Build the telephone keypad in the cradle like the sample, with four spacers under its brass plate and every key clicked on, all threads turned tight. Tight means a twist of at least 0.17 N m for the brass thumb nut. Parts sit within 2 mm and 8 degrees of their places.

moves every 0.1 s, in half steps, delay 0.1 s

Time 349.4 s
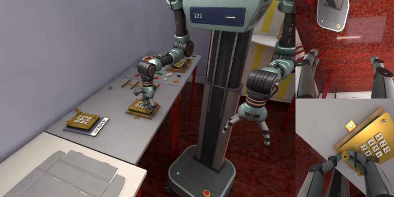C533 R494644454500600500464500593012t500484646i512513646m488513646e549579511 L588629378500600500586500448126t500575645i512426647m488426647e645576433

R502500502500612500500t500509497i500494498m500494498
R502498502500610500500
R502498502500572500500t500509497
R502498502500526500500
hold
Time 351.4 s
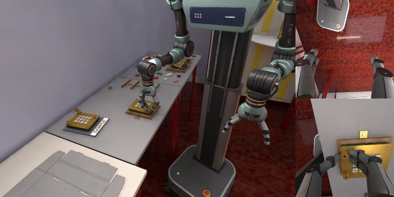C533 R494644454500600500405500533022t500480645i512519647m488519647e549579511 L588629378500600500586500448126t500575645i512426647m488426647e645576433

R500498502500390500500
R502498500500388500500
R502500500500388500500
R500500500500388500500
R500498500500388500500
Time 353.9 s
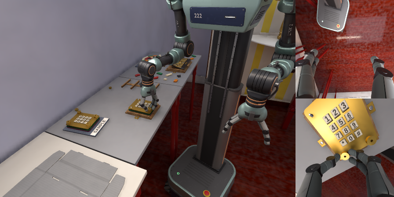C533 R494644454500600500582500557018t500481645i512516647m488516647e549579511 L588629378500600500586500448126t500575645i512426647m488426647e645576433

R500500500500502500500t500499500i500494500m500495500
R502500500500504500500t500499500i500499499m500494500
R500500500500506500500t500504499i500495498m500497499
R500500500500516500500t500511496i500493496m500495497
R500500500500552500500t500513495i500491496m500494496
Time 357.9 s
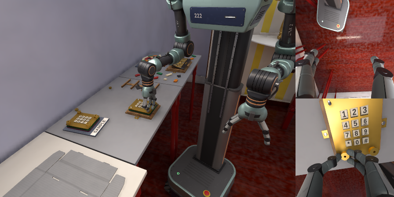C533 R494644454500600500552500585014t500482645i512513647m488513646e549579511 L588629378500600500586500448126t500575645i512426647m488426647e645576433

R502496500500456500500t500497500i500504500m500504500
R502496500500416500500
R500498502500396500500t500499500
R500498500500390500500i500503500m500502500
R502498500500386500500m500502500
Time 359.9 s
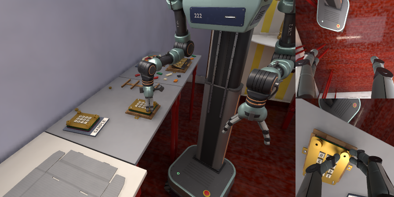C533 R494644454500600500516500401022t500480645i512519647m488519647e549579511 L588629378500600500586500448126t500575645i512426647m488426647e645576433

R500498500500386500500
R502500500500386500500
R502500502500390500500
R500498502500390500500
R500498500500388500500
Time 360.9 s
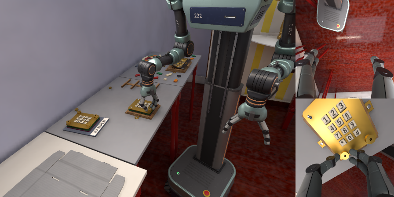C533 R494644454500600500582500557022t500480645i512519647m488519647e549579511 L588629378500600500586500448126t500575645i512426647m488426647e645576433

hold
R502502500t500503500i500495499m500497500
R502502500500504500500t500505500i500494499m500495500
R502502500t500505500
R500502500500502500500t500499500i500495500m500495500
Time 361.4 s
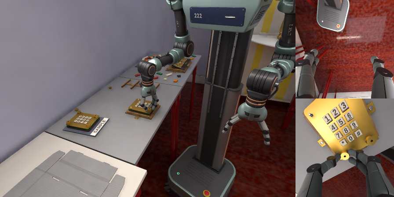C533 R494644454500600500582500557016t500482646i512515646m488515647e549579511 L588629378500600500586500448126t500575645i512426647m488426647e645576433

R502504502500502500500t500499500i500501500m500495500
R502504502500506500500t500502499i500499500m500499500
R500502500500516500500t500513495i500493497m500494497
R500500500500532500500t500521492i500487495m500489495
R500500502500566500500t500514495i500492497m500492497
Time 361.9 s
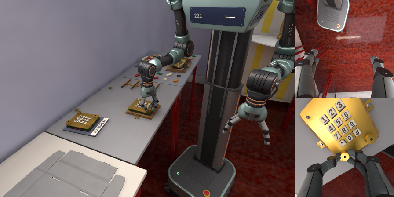C533 R494645454500600500590500545012t500484645i512514646m488512646e549579511 L588629378500600500586500448126t500575645i512426647m488426647e645576433

R502500502500596500500t500515494i500489496m500491496
R502498502500610500500t500516492i500487494m500489495
R502498500500610500500t500519491i500485493m500487494
R502498500500612500500t500521489i500483492m500485493
R502498500500612502500t500523488i500483492m500484492
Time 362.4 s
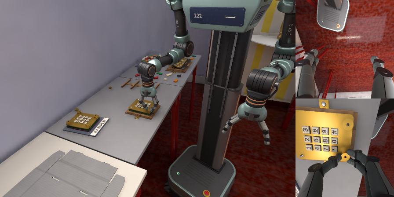C533 R494645454500600500591500459010t500485645i512513646m488512646e549579511 L588629378500600500586500448126t500575645i512426647m488426647e645576433

R502498498500616502500
R502498498500614500500
R500498498498614500500
R500498498498612500500
R500498498500612500500
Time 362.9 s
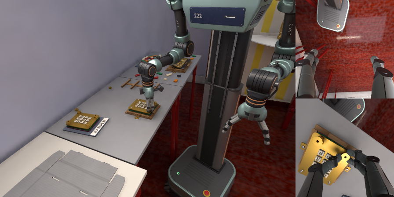C533 R494645454500600500497500400009t500486645i512512645m488511645e549579511 L588629378500600500586500448126t500575645i512426647m488426647e645576433

R500498498500614500500
R500498498500612500500
R500498500500614500500
R500498500500592502500
R500496500500552502500
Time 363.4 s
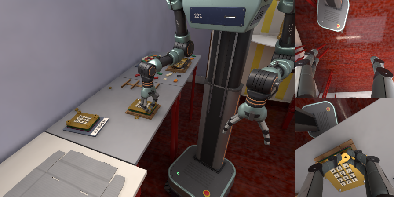C533 R494645454500600500418500443009t500486645i512512645m488512645e549579511 L588629378500600500586500448126t500575645i512426647m488426647e645576433

hold
hold
R498498502498530500500
R498498502498554500500
R500498502500540500500
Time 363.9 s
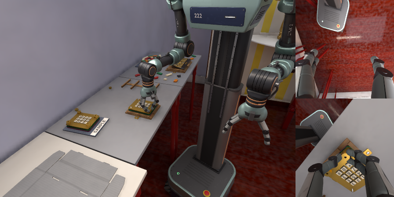C533 R494645454500600500405500469009t500486644i512512645m488512645e549579511 L588629378500600500586500448126t500575645i512426647m488426647e645576433

hold
hold
R500496500500530500500
R500496500500554500500
R500498502500540500500
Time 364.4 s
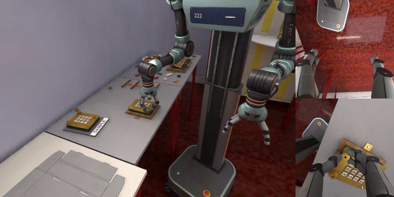C533 R494645454500600500400500495009t500486644i512511645m488512645e549579511 L588629378500600500586500448126t500575645i512426647m488426647e645576433

hold
hold
R497502503500544500500
R497506503500580500500
R497504505500556500500
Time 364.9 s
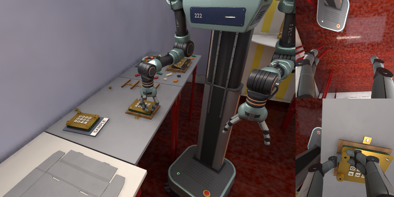C533 R494645454500600500404500527009t500486644i512511645m488512645e549579511 L588629378500600500586500448126t500575645i512426647m488426647e645576433

R497504505500522500500i500486494m500482492
hold
L498498502
R497504505500508500500
R499504506500542500500
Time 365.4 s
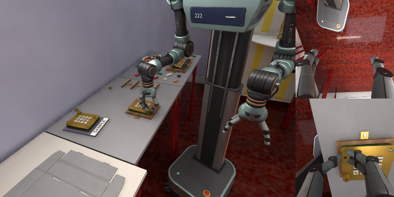C533 R494646453500600499410500544009t500485644i512510645m488512645e548579511 L588629378500600500586500448126t500575645i512426647m488426647e645576433

R499504506502574500500
R499504506502558500500
hold
hold
hold
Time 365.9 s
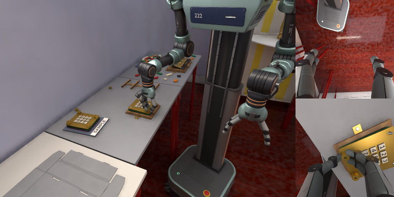C533 R494646453499600500432500574009t500485645i512510645m488513645e549579511 L588629377500600500586500448126t500575645i512426647m488426647e645576433

R500504508500544498500
R500504508500580498500
R502504509500560500500i500488495m500481492
hold
Ri500487494m500481492
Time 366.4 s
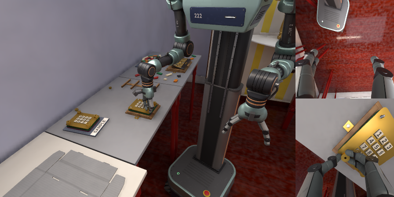C533 R493646453500600499464501593011t500484645i512509644m488514646e548579511 L588629377500600500586500448126t500575645i512426647m488426647e645576433

hold
Rt500520491i500491496m500486495
R505500507502500500500t500507498i500497499m500495499
R505498505502496500500t500499500i500501500m500501500
R505498503t500498500i500503500m500502500
R503496503t500496500i500504500m500503500
R503492503t500496500i500505500m500504500
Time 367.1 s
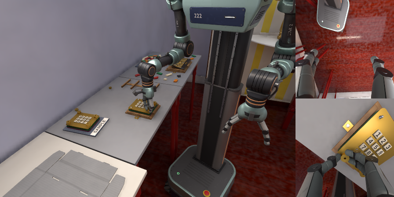C533 R494645454500600499463500593013t500482646i512509644m488515646e549579511 L588629378500600500585500448126t500575645i512426647m488426647e645576433

R504490501t500492499i500514501m500509500
R502492500t500494500i500516502
Rt500496500
Ri500505501
hold
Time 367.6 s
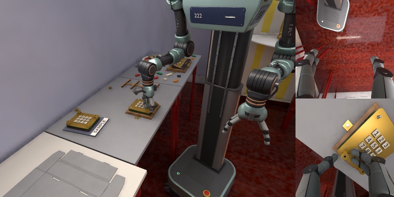C533 R494644454500600500463500593034t500474645i512526646m488524646e549579511 L588629378500600500586500448126t500575645i512426647m488426647e645576433

hold
Ri500499500
R500500500
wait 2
R494492507500494500500t500495500i500505500m500505500
R486484517500486500500
R468478540500472500500t500495500m500505500
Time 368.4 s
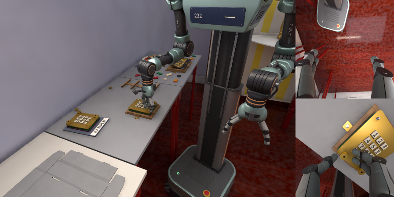C533 R493643455499600500460500592038t500472646i512527646m488527646e549579512 L588629378500600500586500448126t500575645i512426647m488426647e645576433

R451476561500456500500
R437482580500444500500
R428490590500436498500
R426496592500434498500
R424498594500432500500
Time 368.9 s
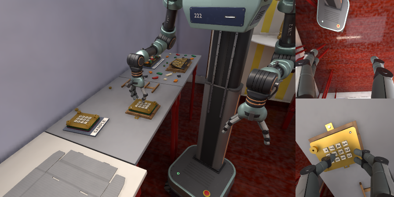C533 R477639474500600500422500563045t500468646i512530646m488530646e526572535 L588629378500600500586500448126t500575645i512426647m488426647e645576433

R423498595500430500500
R423498595500430500500
R424498594500432502500
R426498592500432502500
R423496595500430500500
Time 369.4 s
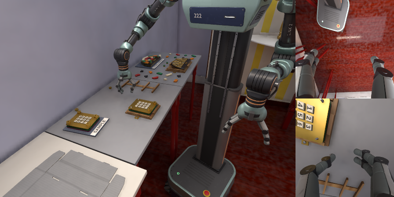C533 R456639500500600500400500502045t500468646i512530646m488530646e498544556 L588629378500600500586500448126t500575645i512426647m488426647e645576433

R423496595500430500500
R429498589500434500500
R434498584502438502500
R437498580502440502500
R437502578500440500500
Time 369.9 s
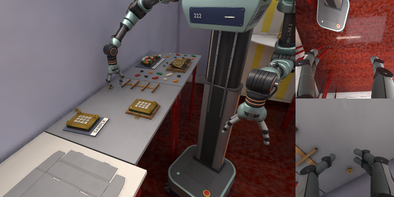C533 R433639527500600500421500438045t500468646i512530646m488530646e485527557 L588629378500600500586500448126t500575645i512426647m488426647e645576433

R443508571500444500500
R451514563502450500500
R465516547502462502500
R479518528502476502500
R493516513502488500500
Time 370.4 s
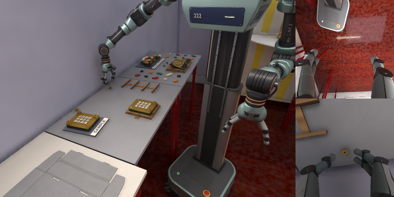C533 R421643542500600499451500413045t500468646i512530646m488530646e487539551 L587629378500600500586500448126t500575645i512426647m488426647e645576433

R499512504
R502506500
hold
hold
hold
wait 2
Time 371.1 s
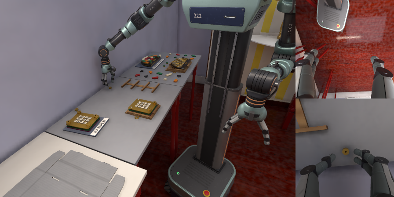C533 R421645543500600500452500412045t500468646i512530646m488530646e487542549 L588629378500600500586500448126t500575645i512426647m488426647e645576433

hold
hold
R504496499
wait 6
R502502498t500505500i500495500m500496500
R500508498
R498514500t500505500
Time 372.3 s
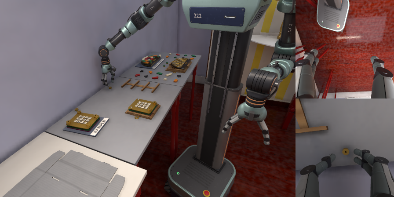C533 R421645543500600500452500412044t500469646i512530646m488530646e487542549 L588629378500600500586500448126t500575645i512426647m488426647e645576433

R498520498t500505500i500495500m500496500
R500524498t500505500i500495500m500496500
R502522498t500505500
R502516498t500505500i500496500m500496500
R504510501t500505500i500496500m500496500
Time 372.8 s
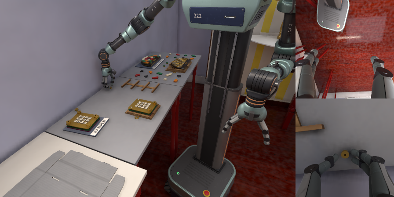C533 R421651542500600500452500412029t500477646i512522646m488524646e487549543 L588629378500600500586500448126t500575645i512426647m488426647e645576433

R504504501t500505500i500496500
Rt500505500i500496500m500496500
Rt500505500i500496500m500496500
Rt500505500i500496500
Rt500505500i500496500m500496500
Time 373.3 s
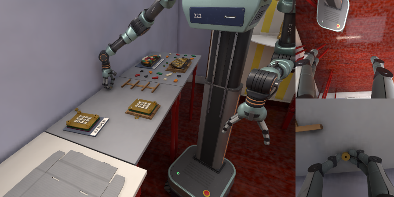C533 R421653542500600500452500412016t500485646i512516646m488518646e487550542 L588629378500600500586500448126t500575645i512426647m488426647e645576433

Rt500500499i500501500m500496501
Rt500502499i500499499m500501500
Rt500507497i500495498m500497499
Rt500512496i500491497m500494497
Rt500510497i500492498
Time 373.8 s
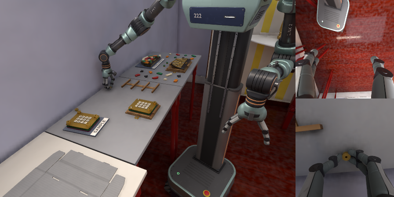C533 R421653542500600500452500412013t500487645i512516646m488517647e487550542 L588629378500600500586500448126t500575645i512426647m488426647e645576433

hold
Rm500493498
R502496498t500509496i500492497
R500486500
R502474500500498500500i500491497
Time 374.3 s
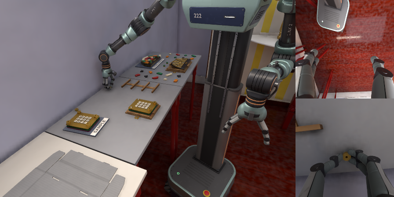C533 R421653542500600500452500412011t500488646i512515647m488517646e487550542 L588629378500600500586500448126t500575645i512426647m488426647e645576433

R505458497500494500500m500492497
R510444492500486502500
R526446475500464502500t500510496
R544456459500440500500t500511495m500492497
R558472443498420498500i500490496
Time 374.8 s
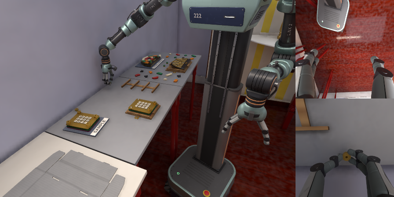C533 R423642540499600500466500406011t500488645i512515646m488516646e487537553 L587629378500600500585500448126t500575645i512426647m488426647e645576433

R564484432498408498500m500491497
R570492428500400498500
R569496429500400500500
R569498429500400500500
R571498432500402500500
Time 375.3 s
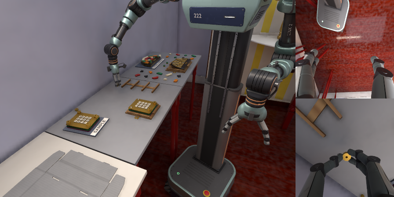C533 R440638522499600500550500413011t500488645i512515646m488516646e484523557 L588629378500600500586500448126t500575645i512426647m488426647e645576433

R569498429498400500500
R569498429498402498500
R569498431500402500500
R569498429500400500500
R567498431500402500500
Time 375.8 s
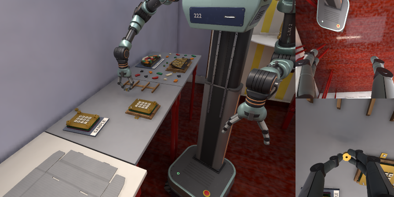C533 R459639503500600500600500490011t500488645i512515646m488516646e494535559 L588629378500600500586500448126t500575645i512426647m488426647e645576433

R564498432500406500500
R556502443500420500500
R545506455500434500500
R531510470500456500500
R516514485500478500500
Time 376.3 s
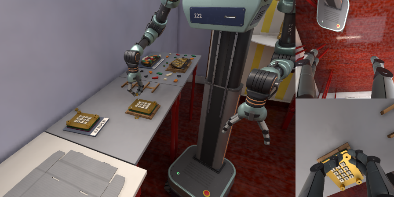C533 R476639486500600500573500569011t500488645i512515646m488516646e516559550 L588629378500600500586500448126t500575645i512426647m488426647e645576433

R507514495
R502508500
R500502500
R500500500
hold
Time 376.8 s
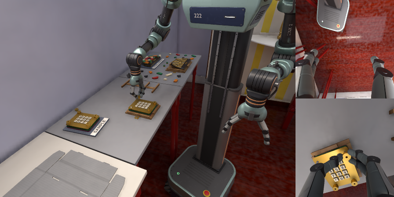C533 R477642485500600500569500573011t500488645i512515646m488516646e518562548 L588629378500600500586500448126t500575645i512426647m488426647e645576433

hold
hold
R498500498
R495502497
R494502499
R500502500
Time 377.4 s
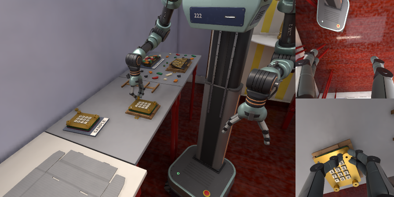C533 R476643484500600500569500573011t500488645i512515646m488516646e518562548 L588629378500600500586500448126t500575645i512426647m488426647e645576433

R502504500
R502508500
R500506500500504500500
R500500500500518500500
R500500500500556500500
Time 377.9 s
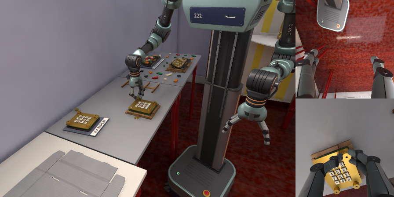C533 R476644484500600500571500570011t500488645i512515646m488516646e519563547 L588629378500600500586500448126t500575645i512426647m488426647e645576433

R500500502500592502500
R499500504500608502500
R501500504500612500500
R501500504500614500500
R502500502500614500500
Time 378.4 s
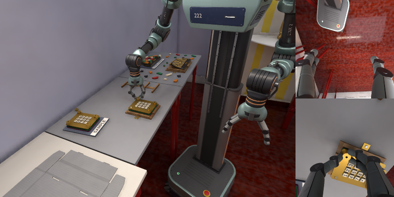C533 R475644485500600500599500489010t500488645i512515646m488516646e518562548 L588629378500600500586500448126t500575645i512426647m488426647e645576433

R503500503500614500500
R503500503500612500500
R504500501500614500500
R504500501500614500500
R504500501500612502500
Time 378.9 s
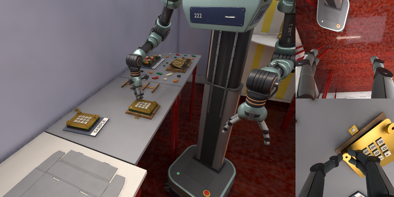C533 R476644486500600500528500404010t500488645i512515646m488516646e518561549 L588629378500600500586500448126t500575645i512426647m488426647e645576433

R504500499500614502500
R504500499500612500500
R504500499500614500500
R505500497500614500500
R503500497500610500500
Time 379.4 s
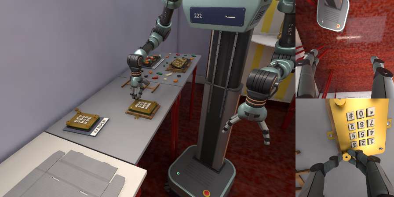C533 R477644486500600500437500422010t500488645i512514646m488516646e519562549 L588629378500600500586500448126t500575645i512426647m488426647e645576433

R503500497498612500500
R503500497498612500500
R501500496500614500500
R501500496500614500500
R499498496500614500500
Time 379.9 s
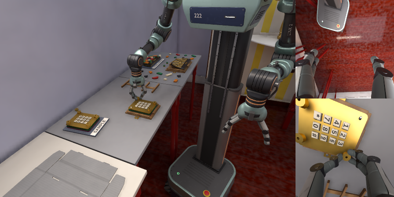C533 R478644485500600500401500517010t500488645i512514646m488516646e520563548 L588629378500600500586500448126t500575645i512426647m488426647e645576433

R499498496500614500500i500491497m500490496
R499500496500612500500
R497500497500612500500
R497498497500614500500
R496498499500612500500
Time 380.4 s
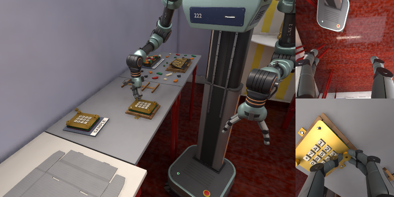C533 R477644484500600500468500595010t500488645i512514646m488516646e520564546 L588629378500600500586500448126t500575645i512426647m488426647e645576433

R496500499500612500500
R498498500500580502500
R500498500500534502500
hold
R500498498500500500500
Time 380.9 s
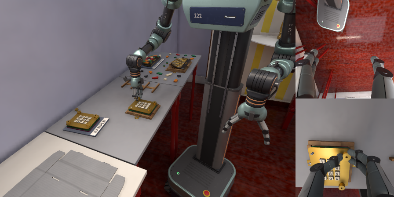C533 R476644484500600500534500594010t500488645i512515646m488516646e519564547 L588629378500600500586500448126t500575645i512426647m488426647e645576433

Rt500510496i500491497m500491497
R502498502t500504499i500496499m500496499
R505498507500498500500t500499500i500501500m500501500
R505498507500494500500t500498500i500502500m500502500
R505496505500488500500t500498499i500504500m500503500
R503496503500458500500t500498499i500504500m500504500
R502498502500418500500i500502500m500501500
